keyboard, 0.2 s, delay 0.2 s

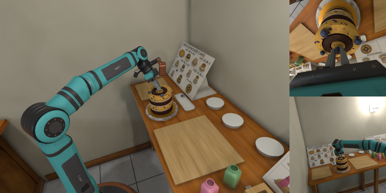R 2 525 840, 40 91 -14, 9 11 99, 16. Base. Camera 702, -9 56 82, 99 16 0

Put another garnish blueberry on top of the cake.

> z15
